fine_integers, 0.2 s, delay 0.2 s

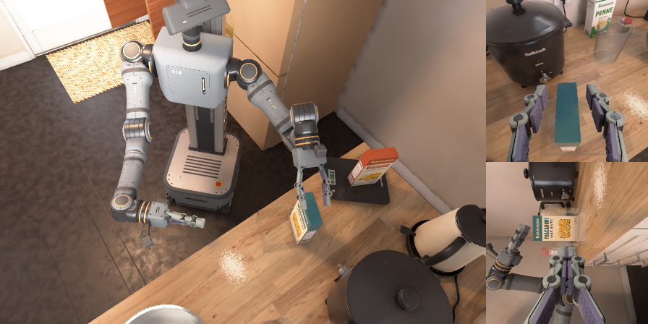R 654 163 67, -1 100 -6, 0 -6 -100, 0. L 593 469 216, 81 29 -50, 34 -94 0, 53. Camera 988 291 988, -52 -3 -85, -16 98 6
65416,16260,6705,-16292,-123,73,0,59313,46926,21645,-25415,-4455,-14688,5263

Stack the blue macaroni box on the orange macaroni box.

65393,16259,6726,-16269,-128,61,0,59334,47066,20109,-25400,-4470,-14695,5263
